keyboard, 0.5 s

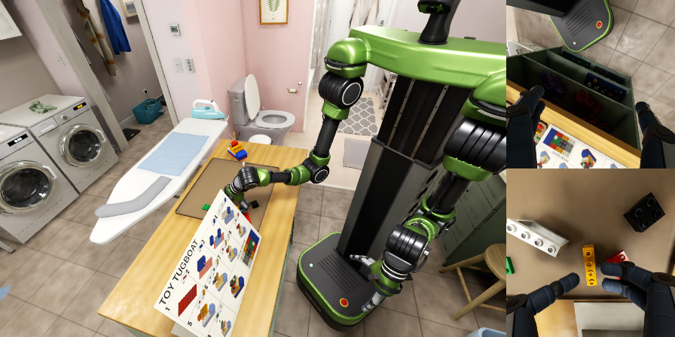R -133 843 694, -5 100 1, 97 5 -25, 27, tips 0 -23 130, 12 21 131, -12 21 131. L 299 775 325, -25 92 31, -6 31 -95, 126, tips 0 75 145, 12 -74 147, -12 -74 147. Base. Camera 880, -4 65 76, 100 6 0

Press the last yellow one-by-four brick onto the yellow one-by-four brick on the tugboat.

R> f5 w2 x4 thumb 0 4 0 index 0 -4 0 middle 0 -4 0
